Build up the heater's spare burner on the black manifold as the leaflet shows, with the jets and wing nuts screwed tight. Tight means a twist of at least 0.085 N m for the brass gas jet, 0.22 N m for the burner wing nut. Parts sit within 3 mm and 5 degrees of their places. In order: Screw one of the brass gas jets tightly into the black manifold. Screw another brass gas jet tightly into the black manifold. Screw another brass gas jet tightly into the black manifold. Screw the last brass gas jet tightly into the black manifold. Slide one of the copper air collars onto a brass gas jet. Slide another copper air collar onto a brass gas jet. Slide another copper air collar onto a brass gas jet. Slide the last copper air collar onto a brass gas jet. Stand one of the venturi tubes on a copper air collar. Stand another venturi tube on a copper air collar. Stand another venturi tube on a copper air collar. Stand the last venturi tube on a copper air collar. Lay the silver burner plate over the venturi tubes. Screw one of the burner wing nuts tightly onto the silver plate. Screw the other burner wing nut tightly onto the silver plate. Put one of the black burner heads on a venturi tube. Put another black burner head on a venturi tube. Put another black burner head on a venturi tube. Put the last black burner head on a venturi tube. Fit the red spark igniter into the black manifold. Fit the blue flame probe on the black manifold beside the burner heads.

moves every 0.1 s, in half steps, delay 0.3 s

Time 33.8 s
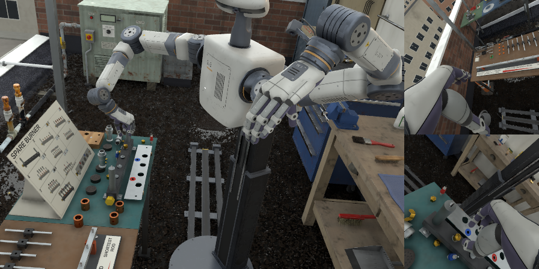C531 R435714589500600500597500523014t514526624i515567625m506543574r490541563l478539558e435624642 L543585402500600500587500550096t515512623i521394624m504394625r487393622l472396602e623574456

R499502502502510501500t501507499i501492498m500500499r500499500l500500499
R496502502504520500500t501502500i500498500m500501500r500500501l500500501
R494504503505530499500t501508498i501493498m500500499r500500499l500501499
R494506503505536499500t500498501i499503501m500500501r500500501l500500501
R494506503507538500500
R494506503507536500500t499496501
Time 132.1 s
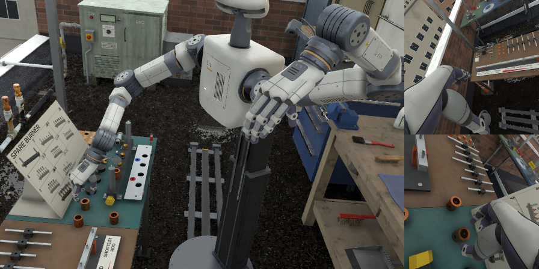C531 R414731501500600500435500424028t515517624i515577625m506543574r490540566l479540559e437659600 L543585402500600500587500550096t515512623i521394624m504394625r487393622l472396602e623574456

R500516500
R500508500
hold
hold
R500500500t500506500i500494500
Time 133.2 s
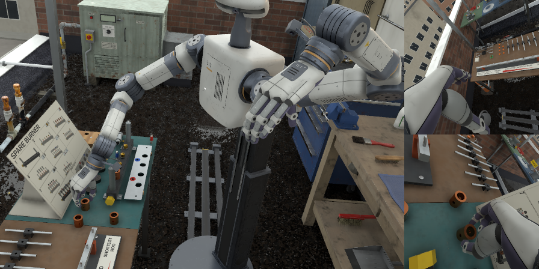C531 R413738501500600500435500424018t515524624i516570625m506543574r490540566l479540559e439662598 L543585402500600500587500550096t515512623i521394624m504394625r487393622l472396602e623574456

Rt500510498i501490497m500500497r500500497l500500497
R500496500t501513497i502488497
R500476500m500500497r500500497
R501452505t501513497i501487497m500500497r500500497l501501498
R505432531500498500500i501487497m500500497l501501498e479466545
R512428560m500500497r500500497l501501498e479460573
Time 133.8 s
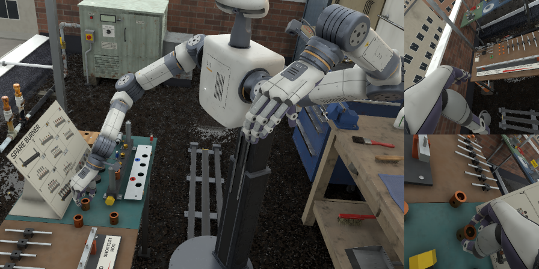C531 R413737501500600501435500424015t515525624i516567625m506543571r490540563l479540556e439662598 L543585402500600500587500550096t515512623i521394624m504394625r487393622l472396602e623574456

R517436583500498500500m500500497r500500497l500500498e487460592
R521452595500496500500
R525464602m500500497r500501498l500500498
R529474602501496498500
R536480602501496498500
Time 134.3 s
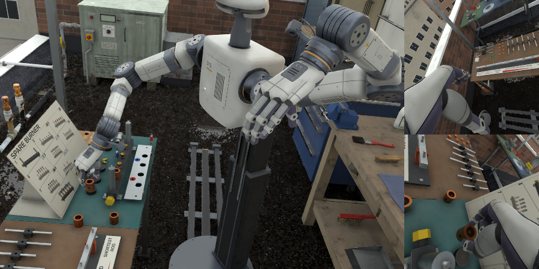C531 R416721514499600500436500423015t515525624i515567625m506543566r490540559l479541553e435654612 L543585401500600500587500550096t515512623i521394624m504394625r487393622l472396602e623574456

R544488597501496498500m500501499r499501499l500501499
R551498592501496498500
R555504585500494500500
R549510567m500501499r500502499e529474558
R539512545500496500500
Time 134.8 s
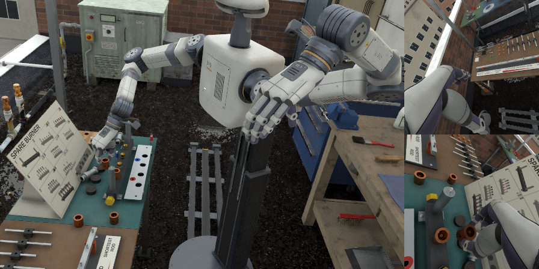C531 R425716541499600500439500421015t515525624i515567625m506544563r490541557l478541551e440646638 L543585402500600500587500550096t515512623i521394624m504394625r487393622l472396602e623574456

R521508524501498498500
R508504507
hold
hold
hold
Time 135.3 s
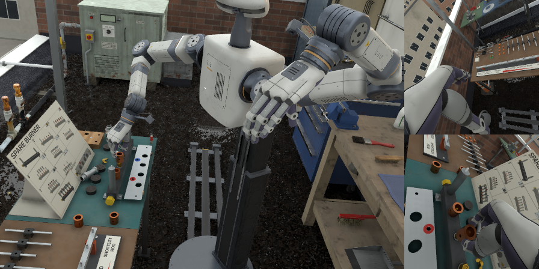C531 R435718554499600500441500419016t515525624i515567625m506545562r490543556l478542551e447641652 L543585402500600500587500550096t515512623i521394624m504394625r487393622l472396602e623574456

hold
R500502500
R497506501
R497510501
R497512501
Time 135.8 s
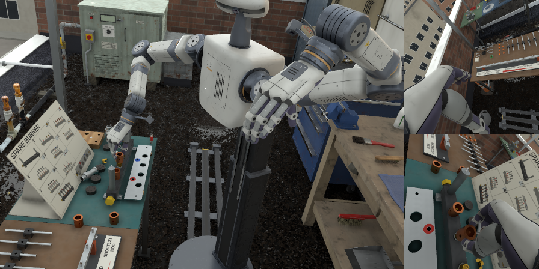C531 R435718554500600500441500419016t515525624i515567625m506545562r490543556l478542551e446641652 L543585402500600500587500550096t515512623i521394624m504394625r487393622l472396602e623574456

R500512500
R502510501
R503510499
R501510498
R498510499
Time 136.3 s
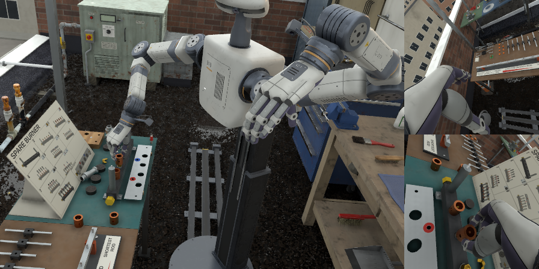C531 R435721554500600501441500419016t515525624i515567625m506545562r490543556l478542551e447642651 L543585402500600500587500550096t515512623i521394624m504394625r487393622l472396602e623574456

R497512501
R500512500
R502510501
R502510501
R500510500
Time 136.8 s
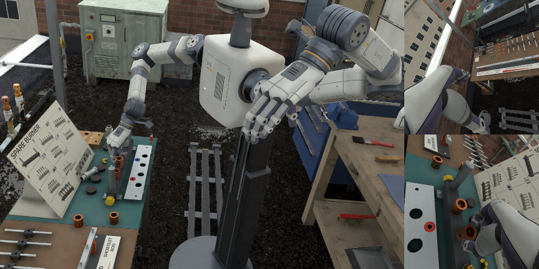C531 R435724554500600500441500419016t515525624i515567625m506545562r490543556l478542551e447644651 L543585402500600500587500550096t515512623i521394624m504394625r487393622l472396602e623574456

R500508500
R500504500
hold
hold
Rt501507499i501494499
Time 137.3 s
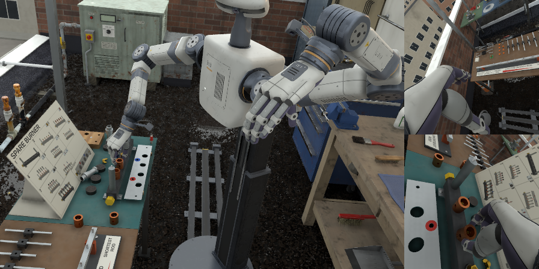C531 R435726554500600500441500419016t515525624i515567625m506545562r490543556l478542551e447645650 L543585402500600500587500550096t515512623i521394624m504394625r487393622l472396602e623574456

R500500500t500499500i500499500
R500496500t500498500i500502500
R500492500t500496500i500504500
R500476500t500493500i500508500m500499503r500499502l500499501
R502458497m500499506r500500504l500499503
R513440477r500499504l500499503
R528432456m500500506r500498506l501499506
R542442432500502500500m500500506r500498505e470518448
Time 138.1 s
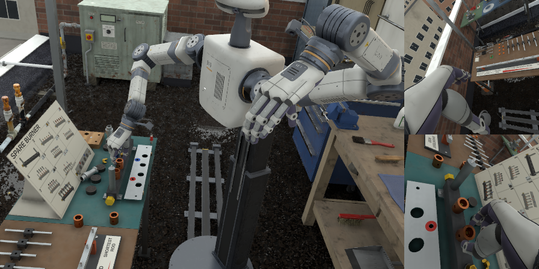C531 R435724554500600500441500419023t515521624i515572625m506545563r490543556l478541551e447644651 L543585402500600500587500550096t515512623i521394624m504394625r487393622l472396602e623574456

R550462418r500499504l501499504
R552480410m500500503r500500502
R545492406r500500502
R533504402500502500500l500500501
R521512399e489544390
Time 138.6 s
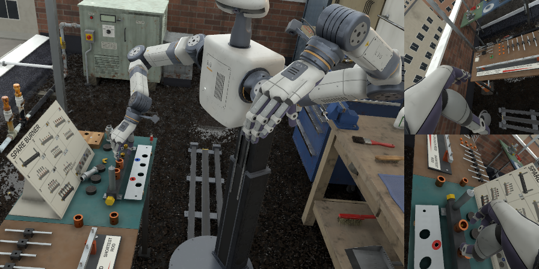C531 R443710541500600500441500420028t515517624i515577625m506544573r490540564l479540558e442647641 L543585402500600500587500550096t515512623i521394624m504394625r487393622l472396602e623574456

R508526398500504500500e495534393
R492538401
R484548408497504501500
R481554413497504501500
R480558419498504499500
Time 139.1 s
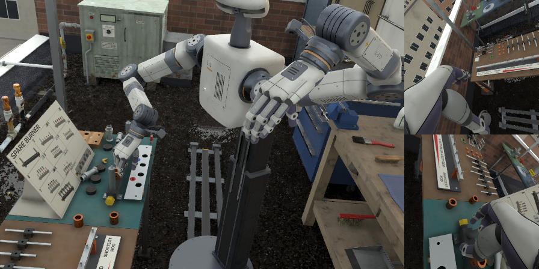C531 R450712515500600501439500421028t515517624i515577625m506544574r490540566l479539560e438659614 L543585402500600500587500550096t515512623i521394624m504394625r487393622l472396602e623574456

R477558424500504500500
R481550441499504502500
R486538455e513508457
R492522477
hold
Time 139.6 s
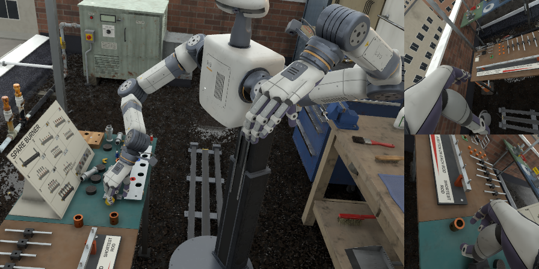C531 R445726492500600501436501423028t515517624i515577625m506544574r490540566l479539560e443666592 L543585402500600500587500550096t515512623i521394624m504394625r487393622l472396602e623574456

hold
hold
hold
hold
R500512500t500503500i500497500
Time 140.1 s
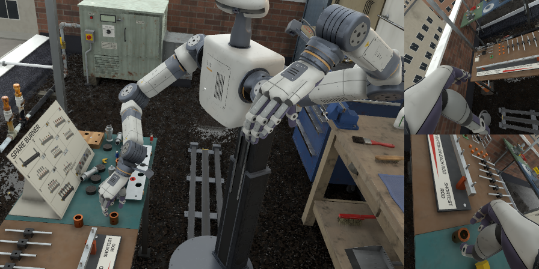C531 R444731486500600500436500423028t515517624i515577625m506544574r490540566l479539560e444668586 L543585402500600500587500550096t515512623i521394624m504394625r487393622l472396602e623574456

R500522500t501508499i501492499m500500498r500500498l500500498
R500528500t500503500i500497500m500499500r500500499l500500499
R500528500t500499500i500501500m500500501r500500501l501500500
R500522500r500500501l500500501
R498516499l500500501
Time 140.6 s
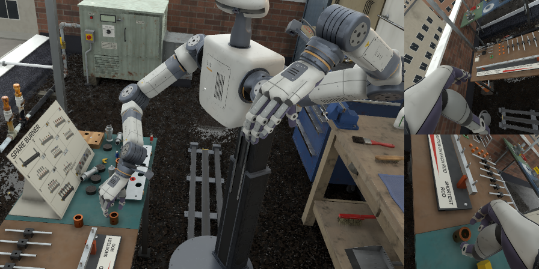C531 R444733486500600500436500423024t515520624i515574625m506544573r490540566l479539559e445668586 L543585402500600500587500550096t515512623i521394624m504394625r487393622l472396602e623574456

R498508499
R500504500
hold
hold
Rt500505500i500495500
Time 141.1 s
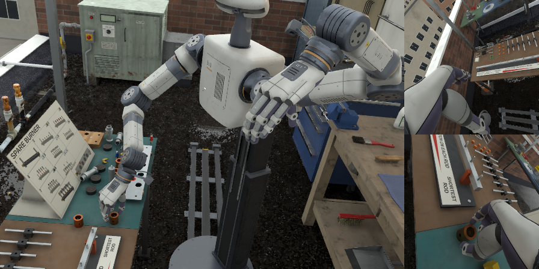C531 R443738486500600500436500423025t515519624i515574625m506544574r490540566l479539560e447670586 L543585402500600500587500550096t515512623i521394624m504394625r487393622l472396602e623574456

Rt500501500i500499500
Rt500506499i500494499m500500499r500500499l500500499
Rt500503500i500495500m499500500r499500500l501500500
Rt500508500i500496500r500500501
Rt500497501i500500501m500500501
Rt500502500i500496499m501500500r500500499
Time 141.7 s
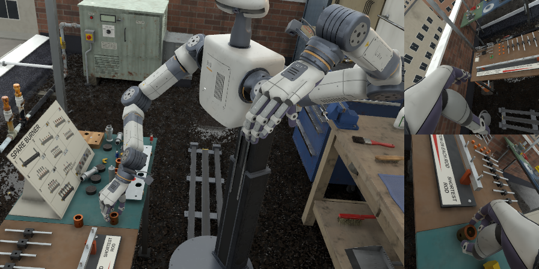C531 R444738486500600500436500423019t515523624i515570625m506544574r490540566l478539559e447670586 L543585402500600500587500550096t515512623i521394624m504394625r487393622l472396602e623574456

Rt500507498i501490497m500500497r500500497l500500498
R500496500t501513497i502487496l500500497
R499476502i502489497m500500497r500500497
R501450505t501513497i501488497m500500497r500500497l501500497
R507430527m500500497r500500497e471474530
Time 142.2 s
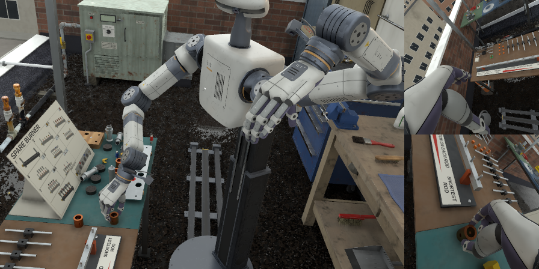C531 R443738486500600500436500423016t515525624i515567625m506544572r490540565l479539558e447670586 L543585402500600500587500550096t515512623i521394624m504394625r487393622l472396602e623574456

R514422552t501513497m500500497r500500497l501501498
R516422572500498500500m500500497r500500497l500500498
R519428583
R517438591500498500500i502488497m500500497r500501497l500500498
R516450597500496500500e484468588
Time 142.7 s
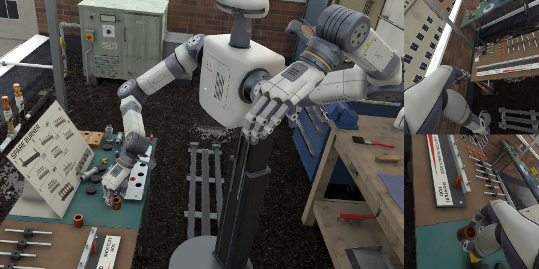C531 R445723493499600500436499423015t515525624i515567625m506544568r490540560l479540555e442666592 L543585401500600500587500550096t515512623i521394624m504394625r487393622l472396602e623574456

R511466601503496499500e489466595
R506478605503496499500m500501498r500501499l500501499e499464603
R498492607501496498500e510462612
R488500609501494498500e517452616
R479506608501494498500r499501499l500501499
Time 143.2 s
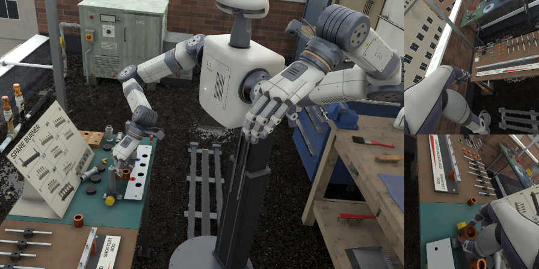C531 R449710518499600500438499422015t515525624i515567625m506544564r490541557l479540552e438659614 L543585402500600500587500550096t515512623i521394624m504394625r487393622l472396602e623574456

R473510604500494500500
R467514601500494500500
R464518599500494500500
R461522595500494500500
R463528592501494498500
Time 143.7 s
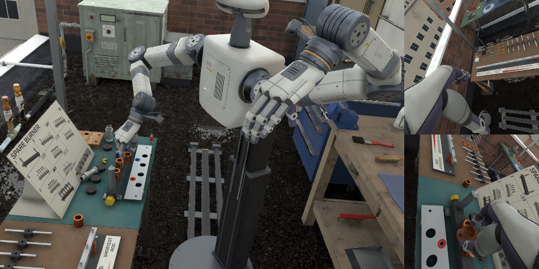C531 R445711546499600500442499418016t515525624i515567625m506545563r490542556l478542551e443647644 L543585402500600500587500550096t515512623i521394624m504394625r487393622l472396602e623574456

R469526574
R479522553500498500500
R490512526
hold
hold
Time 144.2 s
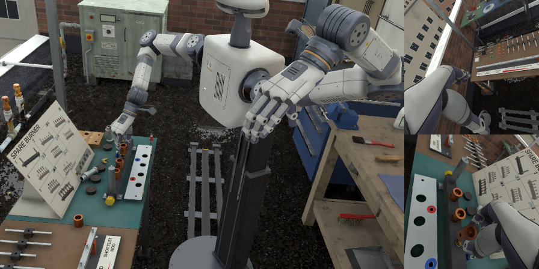C531 R436717569500600500446500416016t515525624i515567625m506545563r490542556l478542551e453632663 L543585402500600500587500550096t515512623i521394624m504394625r487393622l472396602e623574456

hold
R500500500
R500504500
R500508500502500501500
R500512500
R500512500
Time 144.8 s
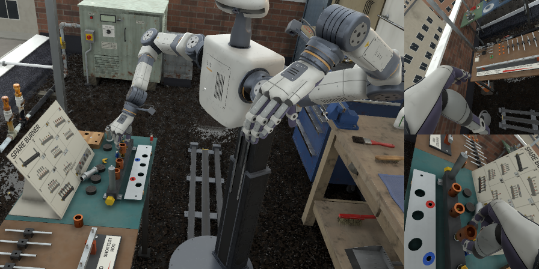C531 R435718571499600500446499416016t515525624i515567625m506545563r490542556l478542551e455630664 L543585402500600500587500550096t515512623i521394624m504394625r487393622l472396602e623574456

R500510500
R500510500
R500510500
R500510500
R500512500
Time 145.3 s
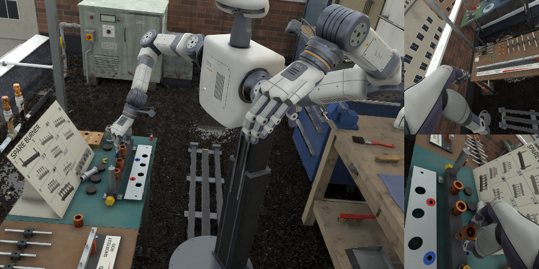C531 R435721571499600500446500416016t515525624i515567625m506545563r490542556l478542551e454632664 L543585402500600500587500550096t515512623i521394624m504394625r487393622l472396602e623574456

R500512500
R501510498
R501510498
R500510500
R500510500
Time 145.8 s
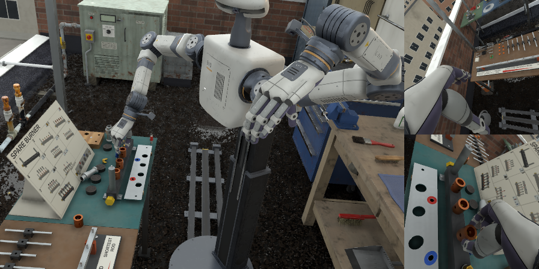C531 R435724571499600500446500416016t515525624i515567625m506545563r490542556l478542551e454634663 L543585402500600500587500550096t515512623i521394624m504394625r487393622l472396602e623574456

R500506500
hold
hold
Rt500507499i501494499
Rt500499500i500499500
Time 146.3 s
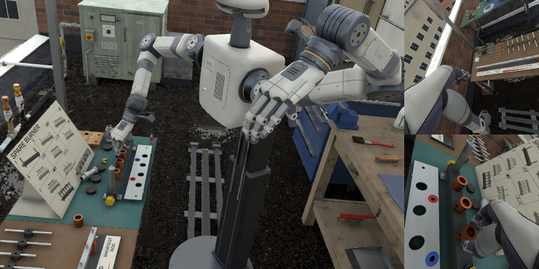C531 R435727571499600500446500416016t515525624i515567625m506545563r490542556l478542551e454635662 L543585402500600500587500550096t515512623i521394624m504394625r487393622l472396602e623574456

R499496502t500498500i500502500
R499492502t500496500i500504500
R500480500t500494500i500507500m500499503r500499502l500499501
R501468498t500494500i500507500m500499506r501497503l501497503
R496450486m500500506r500499506l501498505
R492442470498498499500m500500506r500500504e487484490
R486452448m500500506r500500503l500500502e473498475
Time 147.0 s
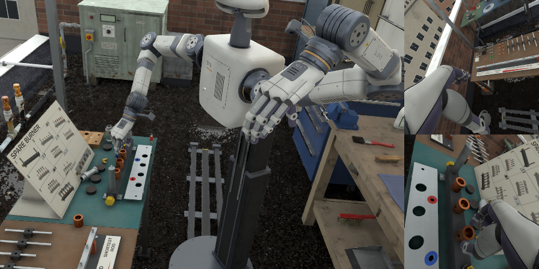C531 R435724571499600500446500416024t515520624i515573625m506544564r490541557l478541551e454634663 L543585402500600500587500550096t515512623i521394624m504394625r487393622l472396602e623574456

R480470431501498498500r500500502l500500502
R477488420r500500502
R475498419r500500502
R477508420r500500502l501500502
R477510420r500500502
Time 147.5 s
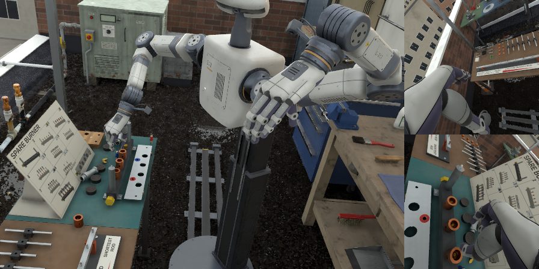C531 R432713559500600500447500415028t515517624i515576625m506544574r490540563l478539557e449633659 L543585402500600500587500550096t515512623i521394624m504394625r487393622l472396602e623574456

R477514420499498502500r500500502l500500502
R477514420l500500501
R479516421
R480518419
R481518420
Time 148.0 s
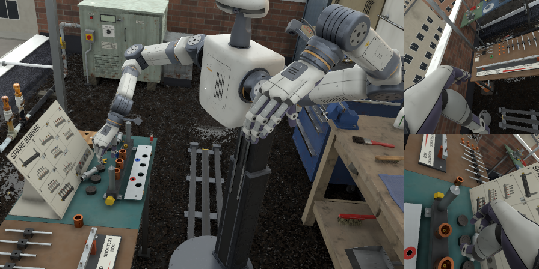C531 R425715538500600500448500415028t515517624i515576625m506544574r490540566l479539559e440643641 L543585402500600500587500550096t515512623i521394624m504394625r487393622l472396602e623574456

R481516420e484516424
R481516420
R481518420500498500500
R484520419
R486520420
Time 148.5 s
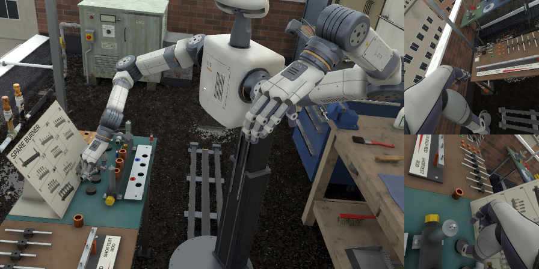C531 R420719517500600500448500414028t515517624i515576625m506544574r490540566l479539560e434650621 L543585402500600500587500550096t515512623i521394624m504394625r487393622l472396602e623574456

R488522421
R488524421
R489526422
R491524428
R493522440
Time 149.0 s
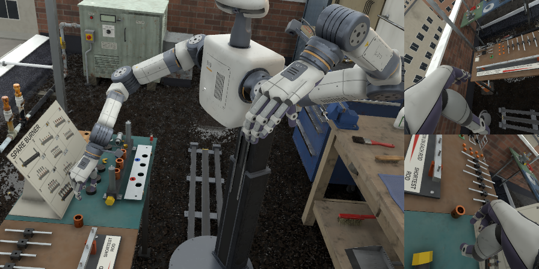C531 R416725496500600501449501414028t515517624i515576625m506544574r490540566l479539560e434654599 L543585402500600500587500550096t515512623i521394624m504394625r487393622l472396602e623574456

R494516458e513500450
R497510477
hold
R500500500500498500500
hold
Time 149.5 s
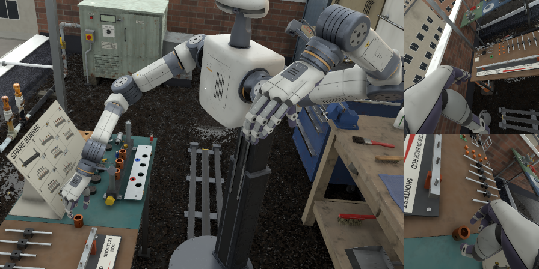C531 R414731480500600501449500414028t515517624i515576625m506544574r490540566l479539560e438657580 L543585401500600500587500550096t515512623i521394624m504394625r487393622l472396602e623574456

hold
R500512500
R500524500t500505500i500496500r500500499
R500528500t500502500i500498500r499500500
R497526501t500505500i500496500r500500499
